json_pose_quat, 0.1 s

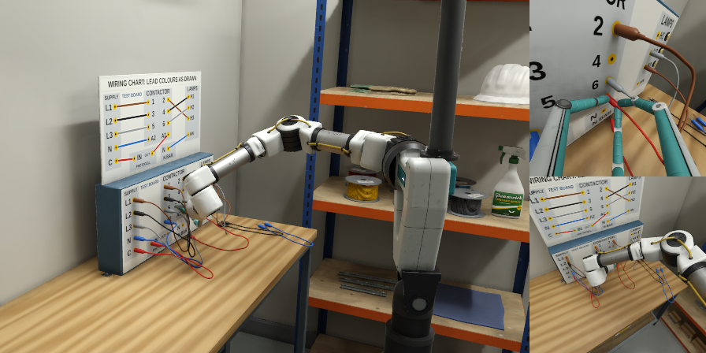R 694 -466 952, 37 -83 -41, -92 -27 -28, 12, tips 0 -25 200, 6 2 197, -5 3 197. Base. Camera 270 1229 1525, 10 -97 -24, -99 -11 5
{"arm": {"position": [0.694, -0.466, 0.952], "rotation": [0.223, 0.625, -0.560, 0.497], "gripper": 0.012, "thumb": [0.000, -0.025, 0.200], "index": [0.006, 0.002, 0.197], "middle": [-0.005, 0.003, 0.197]}, "base": [0.000, 0.000, 0.000]}

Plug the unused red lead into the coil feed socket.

{"arm": {"position": [0.702, -0.470, 0.952], "rotation": [0.222, 0.624, -0.560, 0.498], "gripper": 0.022, "thumb": [0.000, -0.021, 0.200], "index": [-0.015, 0.003, 0.193], "middle": [0.010, -0.014, 0.188]}}
